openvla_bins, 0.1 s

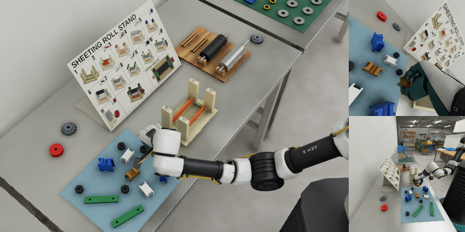R -70 112 1342, 14 49 86, -63 -62 46, 19, tips 15 30 124, 21 64 126, 4 64 125, -13 64 121, -27 60 109. Base. Camera 1233, 0 -57 -82

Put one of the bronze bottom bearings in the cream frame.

130 123 125 128 120 114 12 128 128 128 128 128 128 128 128 128 128 128 128 128 128 128 128 128 128
